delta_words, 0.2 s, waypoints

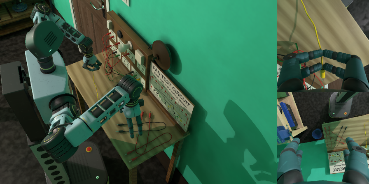R -15 945 619, 0 100 0, -36 0 93, 112, tips 19 -66 131, 19 66 131, -19 66 131, -19 -66 131. L -277 1297 1252, 9 100 -1, -97 9 23, 0, tips 19 6 108, 19 -6 108, -19 -9 109, -19 8 109. Base. Camera 1382, 1 77 63, 100 -2 0

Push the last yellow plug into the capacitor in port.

R right 0 tipaway 0 L right 42 up 13 near 30 tipaway 1 cw 27 tipright 5t500498498i500503498m500504497r500496497
